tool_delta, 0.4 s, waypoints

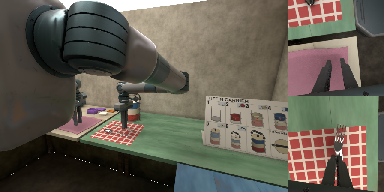R -122 381 791, 0 100 0, -53 0 -85, 6. L -443 374 829, 0 100 0, -31 0 -95, 25. Base. Camera 437, 0 22 98, 100 -2 0

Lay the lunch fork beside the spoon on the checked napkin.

R444505502500500474494 L500500500500500500500 B500500500
